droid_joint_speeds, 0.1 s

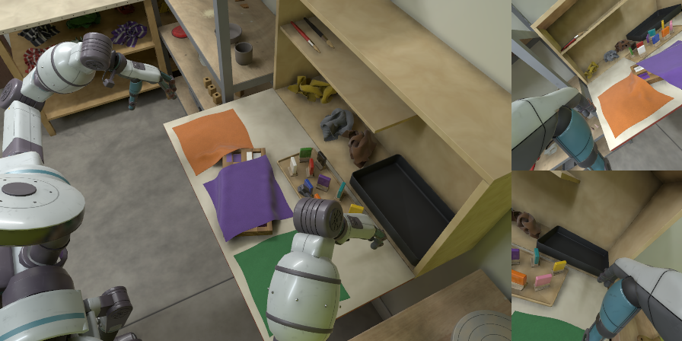R joints 121 49 -60 100 -122 96 -126, 836 -266 139, 0 0 -100, 98 -21 0, 119, tips 21 -14 152, 30 130 154, 6 130 155. L joints 30 82 44 130 84 -95 32, 527 461 170, 0 7 -100, -100 0 0, 119, tips 21 14 152, 30 -130 154, 6 -130 154. Torso joints 276. Base. Camera 418 -595 1088, 26 55 -80, 90 -43 0

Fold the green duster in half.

[-0.02, 0.01, 0.00, 0.01, -0.01, -0.01, 0.01, 0.00, 0.000, 0.000, 0.000, 0.000, 0.000, 0.000, 0.000, 0.000, 0.000, 0.25, 0.00, -0.29, 0.00, -0.12, 0.07, 0.00, 0.00, 0.000, 0.000, 0.000, 0.000, 0.000, 0.000, 0.000, 0.000, 0.000, 0.009, 0.000, 0.000, 0.00]
